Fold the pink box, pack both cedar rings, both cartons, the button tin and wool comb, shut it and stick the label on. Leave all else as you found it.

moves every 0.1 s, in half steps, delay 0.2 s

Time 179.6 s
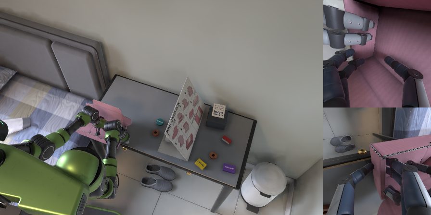C557 R440897450474593527411466532015t500485645i512517646m488518646e439830355 L432897467574567494435573520054t500525643i512443644m488464646e359817399

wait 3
L509536487
R504502502t500501500
R506504506
hold
hold
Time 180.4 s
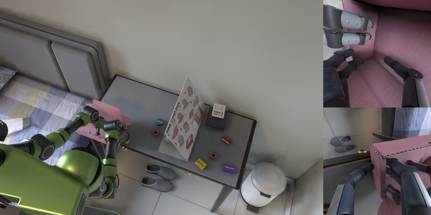C557 R440897450474593527411466532015t500484645i512516646m488518646e439830355 L432898467574567494435574520054t500524643i512442643m488464646e359817400

Rt500501500
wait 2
Rt500494500i500504500m500503500
Rt500485500i500510500m500509500
Rt500485500i500510500m500509500
Rt500491500i500508501
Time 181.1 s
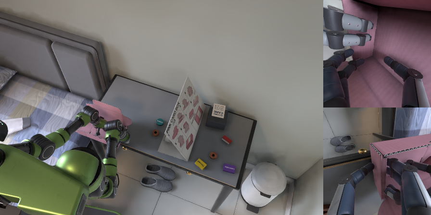C557 R440897450474593527411466532016t500484645i512517646m488518646e439830356 L432898467574567494435574520054t500524643i512442643m488464646e359817400

hold
hold
R506498501m500501500
R512480500502506501500
R516462500505510503500
